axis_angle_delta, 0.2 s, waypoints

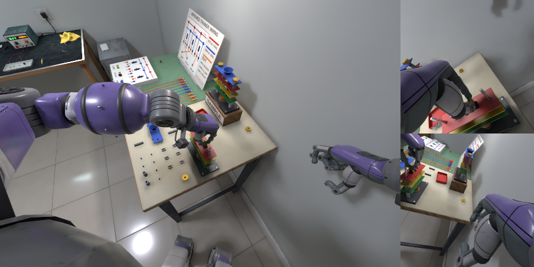R 327 -247 202, -7 16 -98, 91 42 0, 30, tips 16 16 107, 16 78 108, 6 44 74, -10 40 66. L 373 78 155, 0 0 -100, -69 72 0, 2, tips 15 -34 124, 17 -57 125, 6 -45 62, -11 -43 56. Base. Camera 93 20 605, 56 16 -82, 27 -96 0

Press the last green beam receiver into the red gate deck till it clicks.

right position: 0.0 0.0 -0.1; gripper: 3.0; thumb: -0.1 0.0 0.0; index: 0.0 0.0 0.0; middle: 0.0 0.0 -0.1; ring: 0.0 0.0 0.0
left position: 0.0 0.1 -0.5; rotation: 0.14 0.01 0.99 0.4; gripper: 0.0; thumb: 0.2 -1.6 -0.5; index: 0.2 1.5 -0.7; middle: 0.0 0.0 0.0; ring: 0.0 0.0 0.0
base: 0.0 0.0 0.0
